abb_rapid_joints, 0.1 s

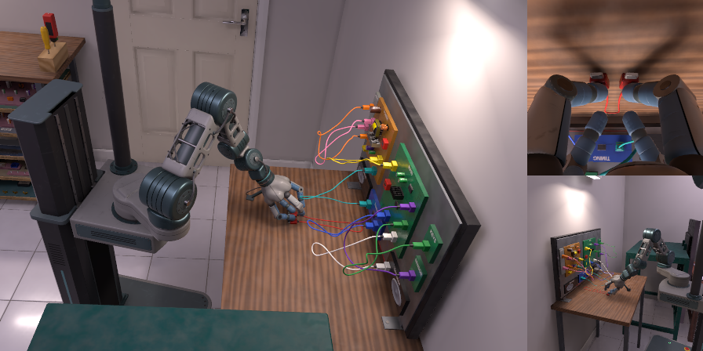R joints 35 -104 39 120 38 -2 12, 528 208 39, 68 7 -73, 44 76 48, 34, tips 0 -25 157, 25 0 157, 0 27 157, -27 0 157. Torso joints 580. Base. Camera 528 -918 1068, -9 78 -62, 98 18 9
MoveAbsJ [35.1,-104.5,39.4,120.3,37.6,-1.8,11.8], vmax, fine, tool0;
g_MoveTo 33.5;
Set_thumb [0.0,-25.2,156.6];
Set_index [25.1,0.0,156.5];
Set_middle [0.0,27.3,157.1];
Set_ring [-27.4,0.0,157.1];
Set_torso [580.4];
Set_base [0.0,0.0,0.0];

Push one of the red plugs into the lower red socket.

MoveAbsJ [35.3,-104.3,39.1,120.7,36.9,-1.6,11.5], vmax, fine, tool0;
g_MoveTo 53.5;
Set_thumb [0.0,-44.2,158.6];
Set_index [45.1,0.0,158.5];
Set_middle [0.0,39.3,158.1];
Set_ring [-39.4,0.0,158.1];
